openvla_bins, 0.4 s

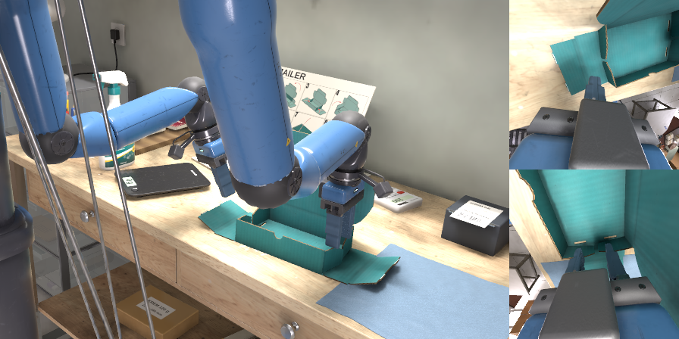R 169 134 1138, -3 93 37, 56 -29 77, 42. L -60 46 1247, 30 90 32, 50 14 -86, 0. Base. Camera 597, 5 -93 -37

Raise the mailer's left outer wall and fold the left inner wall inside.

128 128 128 128 128 128 109 94 145 180 99 61 102 0 128 128 128
